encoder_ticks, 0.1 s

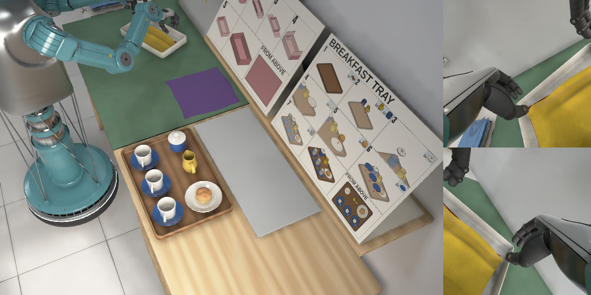R joints 50 9 -35 73 9 -62 27, 664 -111 102, 18 2 -98, 98 10 18, 26, tips 15 26 124, 21 67 125, 4 67 126. L joints 52 6 -44 73 0 -71 48, 651 82 102, 18 2 -98, -98 -10 -18, 26, tips 15 -26 124, 21 -68 126, 4 -67 126. Torso joints 312. Base. Camera -395 -1561 1392, 44 46 -77, 72 -70 -1
2614,2146,1654,2881,2151,1338,2360,26,15,26,124,21,67,125,4,67,126,2643,2115,1543,2880,2046,1244,2599,26,15,-26,124,21,-68,126,4,-67,126,312,0,0,2048

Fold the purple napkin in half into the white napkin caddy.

2609,2152,1657,2889,2156,1338,2358,26,15,26,125,21,67,125,4,67,126,2644,2109,1539,2880,2040,1239,2602,26,15,-26,124,21,-68,126,4,-67,126,312,-3,-11,2036
